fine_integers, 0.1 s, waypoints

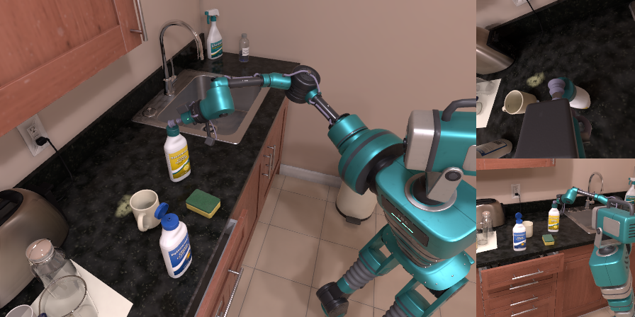R 516 -557 369, 73 -49 -47, -62 -77 -16, 40. Camera 666 239 927, -32 -67 -67, -90 43 0
51551,-55694,36930,23388,-9485,14867,4000

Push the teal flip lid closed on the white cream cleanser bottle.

51556,-55741,36233,23413,-9477,14881,4000
